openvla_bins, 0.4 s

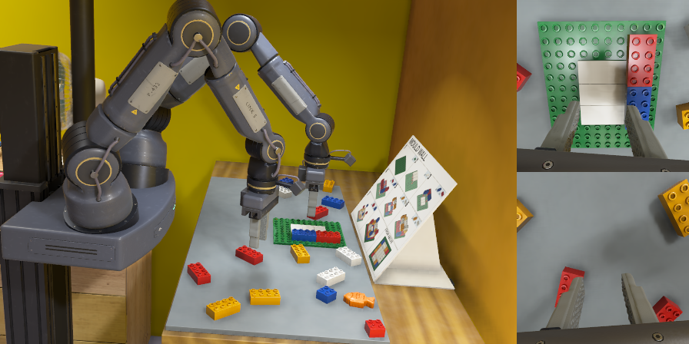R 0 153 1332, -7 95 32, -37 27 -89, 39. L 144 97 1561, -7 95 32, -11 31 -94, 48. Base. Camera 666, 7 -95 -32

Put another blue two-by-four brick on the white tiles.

128 128 128 128 128 128 90 157 108 196 125 159 139 110 128 128 128
